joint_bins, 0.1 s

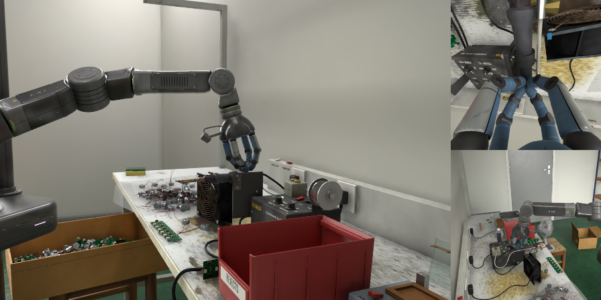R joints 111 -65 111 51 -124 -74 113, 558 455 172, 28 8 -96, 1 100 9, 3, tips 0 -11 144, 10 2 145, 0 8 144, -10 0 144. Camera 921 -576 349, -38 92 -12, 92 39 1

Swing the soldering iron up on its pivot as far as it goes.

128 128 128 128 128 128 128 0 128 128 128 127 128 127 128 128 128 128 128 128
